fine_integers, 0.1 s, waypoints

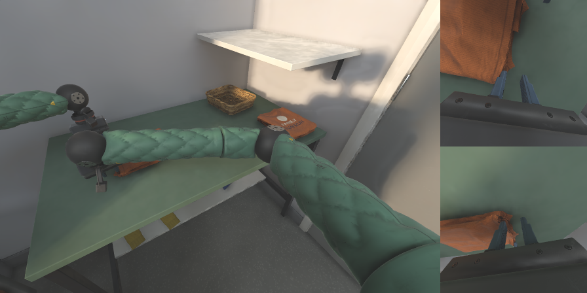R 563 414 37, 42 29 -86, -62 78 -4, 30. L 679 505 36, -12 -16 -98, -62 78 -5, 30. Base. Head 3 39. Camera 147 12 509, 77 3 -64, 5 -100 1
56290,41351,3651,-8813,24676,1811,3009,67901,50547,3601,9749,-28008,1655,2987,0,0,0,499,6806

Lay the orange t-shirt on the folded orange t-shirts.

55806,41769,3642,-8852,24624,1683,3009,67513,51119,3538,9737,-28044,1793,2987,3,-7,-3,503,6808
